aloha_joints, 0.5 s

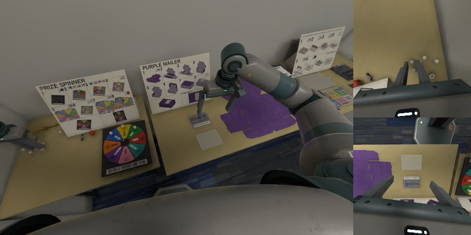R joints 53 46 -49 130 -103 115 -107, 462 -242 1019, 0 0 -100, 0 100 0, 128. L joints 75 75 -105 76 93 -60 0, 502 673 847, 0 0 -100, 2 100 0, 27. Torso joints 804. Base. Camera 125 -10 1516, 55 -9 -83, -17 -99 0
[1.311, 1.305, -1.840, 1.331, 1.628, -1.051, 0.001, 0.21, 0.924, 0.796, -0.862, 2.271, -1.793, 2.002, -1.875, 1.00, 0.804, 0.000, 0.000, 0.000]

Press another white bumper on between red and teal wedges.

[1.245, 1.269, -1.839, 1.277, 1.654, -0.986, -0.040, 0.00, 0.923, 0.796, -0.862, 2.271, -1.792, 2.002, -1.875, 1.00, 0.804, 0.000, 0.000, 0.000]
